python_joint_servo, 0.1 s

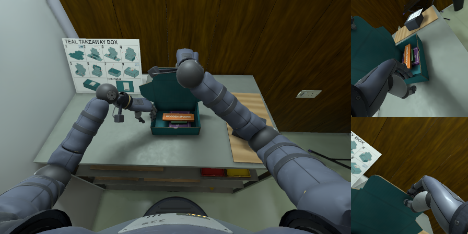R joints 49 12 -49 107 -6 -87 50, 621 -24 1082, 50 0 -87, 87 0 50, 2, tips 15 35 124, 21 52 125, 4 51 125, -13 54 121, -28 56 109. L joints 27 28 -25 100 62 -81 -38, 504 131 889, 2 -2 -100, -34 94 -3, 28, tips 15 -25 125, 21 -67 125, 4 -69 125, -12 -69 121, -27 -71 110. Torso joints 736. Base. Head 0 54. Camera 120 0 1438, 59 0 -81, 0 -100 0
right.servo_j([0.862, 0.207, -0.862, 1.869, -0.102, -1.517, 0.881])
right.gripper.move(0.002)
right.move_thumb(0.015, 0.035, 0.124)
right.move_index(0.021, 0.052, 0.125)
right.move_middle(0.004, 0.051, 0.125)
right.move_ring(-0.013, 0.054, 0.121)
right.move_little(-0.028, 0.056, 0.109)
left.servo_j([0.469, 0.484, -0.438, 1.750, 1.079, -1.422, -0.667])
left.gripper.move(0.028)
left.move_thumb(0.015, -0.025, 0.125)
left.move_index(0.021, -0.067, 0.125)
left.move_middle(0.004, -0.069, 0.125)
left.move_ring(-0.012, -0.069, 0.121)
left.move_little(-0.027, -0.071, 0.110)
torso.move(0.736)
base.move(0.000, 0.000, 0.000)
head.move(0.000, 0.943)

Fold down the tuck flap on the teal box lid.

right.servo_j([0.864, 0.205, -0.861, 1.857, -0.100, -1.510, 0.882])
right.gripper.move(0.000)
right.move_thumb(0.018, 0.063, 0.113)
right.move_index(0.020, 0.041, 0.119)
right.move_middle(0.005, 0.043, 0.121)
right.move_ring(-0.012, 0.050, 0.120)
right.move_little(-0.027, 0.055, 0.109)
left.servo_j([0.468, 0.478, -0.454, 1.724, 1.062, -1.421, -0.673])
left.gripper.move(0.034)
left.move_index(0.021, -0.075, 0.126)
left.move_middle(0.004, -0.071, 0.126)
left.move_ring(-0.012, -0.068, 0.121)
left.move_little(-0.027, -0.071, 0.109)
